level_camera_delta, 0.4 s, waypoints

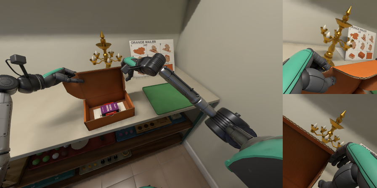R -73 267 464, -34 88 34, -47 -47 75, 46, tips 18 17 125, 16 79 125, 4 76 125, -12 77 121, -28 79 109. L -279 276 408, 82 50 29, 27 11 -96, 0, tips 14 -41 124, 20 -54 125, 2 -50 125, -12 -46 121, -27 -49 109. Base. Head -19 33. Camera 1288, 3 65 76, 100 -5 0

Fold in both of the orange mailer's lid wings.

R515506507502505506498t496500500i507494500m500500500r500501500l500500500 L507504502499501500500t505470485i500515494m503507497r501503499l500500500 B500500500
